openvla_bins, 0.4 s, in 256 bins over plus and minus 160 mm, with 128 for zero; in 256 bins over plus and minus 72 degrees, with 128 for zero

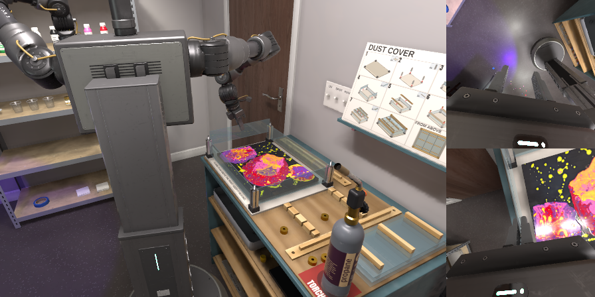R 95 -110 1471, 34 75 56, 40 42 -81, 4. L -642 -336 1249, 3 88 48, 88 20 -43, 50. Base. Camera 1588, -3 -88 -48

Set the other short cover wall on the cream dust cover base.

128 153 141 128 128 128 0 128 128 128 128 128 128 116 128 128 128
